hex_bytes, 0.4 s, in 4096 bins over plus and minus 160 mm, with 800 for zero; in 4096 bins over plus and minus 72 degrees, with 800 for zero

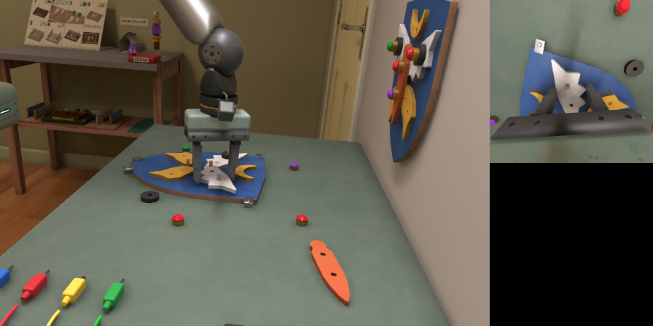R -38 304 725, -1 100 0, -96 -1 -28, 54. Camera 332, 2 36 93, 100 -6 0

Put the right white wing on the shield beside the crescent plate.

7FF7FE8308008008008ED
